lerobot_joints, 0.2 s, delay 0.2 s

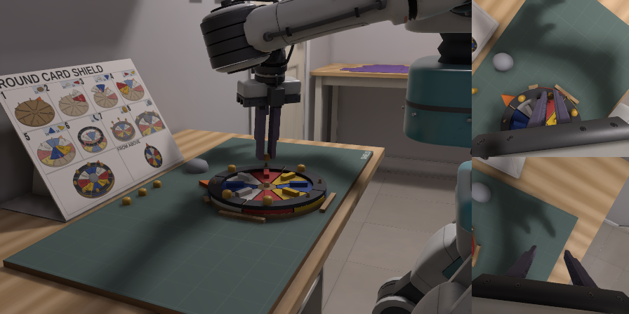R joints 94 43 -107 79 -84 78 19, 540 -291 104, -1 0 -100, 27 -96 0, 71. L joints 75 11 -88 93 -109 84 38, 430 -37 70, 9 -9 -99, -70 -72 0, 17. Torso joints 309. Base. Camera 66 874 359, 42 -86 -29, -90 -43 -2
{"right_j1.pos": 94.5, "right_j2.pos": 43.4, "right_j3.pos": -106.6, "right_j4.pos": 79.0, "right_j5.pos": -84.0, "right_j6.pos": 77.7, "right_j7.pos": 18.7, "right_grip.pos": 56, "left_j1.pos": 74.8, "left_j2.pos": 11.0, "left_j3.pos": -88.2, "left_j4.pos": 93.4, "left_j5.pos": -109.3, "left_j6.pos": 84.0, "left_j7.pos": 38.3, "left_grip.pos": 13, "t1.pos": 308.8, "forward.pos": 0.0, "left.pos": 0.0, "turn_left.pos": 0.0}

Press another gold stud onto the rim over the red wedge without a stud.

{"right_j1.pos": 94.5, "right_j2.pos": 43.4, "right_j3.pos": -106.6, "right_j4.pos": 79.0, "right_j5.pos": -84.0, "right_j6.pos": 77.7, "right_j7.pos": 18.7, "right_grip.pos": 56, "left_j1.pos": 74.4, "left_j2.pos": 10.9, "left_j3.pos": -88.5, "left_j4.pos": 93.0, "left_j5.pos": -109.7, "left_j6.pos": 83.6, "left_j7.pos": 38.1, "left_grip.pos": 0, "t1.pos": 308.8, "forward.pos": 0.1, "left.pos": 0.0, "turn_left.pos": 0.0}
